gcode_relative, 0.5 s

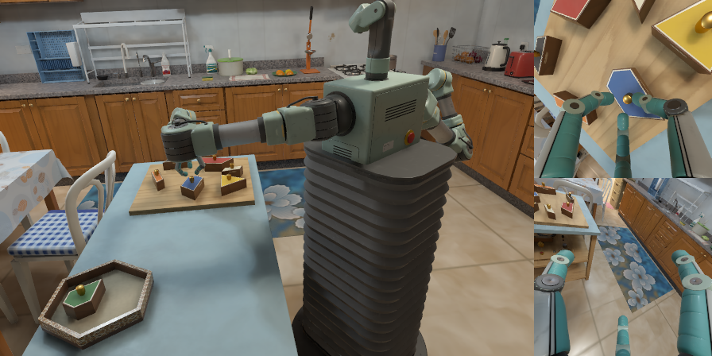R 287 -417 293, 86 31 -40, 30 -95 -9, 142, tips 0 -82 147, 71 41 147, -71 41 147. L 561 369 115, 34 -16 -93, -78 -60 -18, 30, tips 0 23 146, 20 -11 146, -20 -11 147. Base. Camera -600 888 665, 72 -55 -43, -62 -78 -4

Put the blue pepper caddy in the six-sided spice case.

T1 G91 G1 X-0.3 Y0.1 Z0.1
T2 G91 G1 X0.8 Y-0.2 Z-7.4 A0.0 B-0.3 C0.0 S30.4
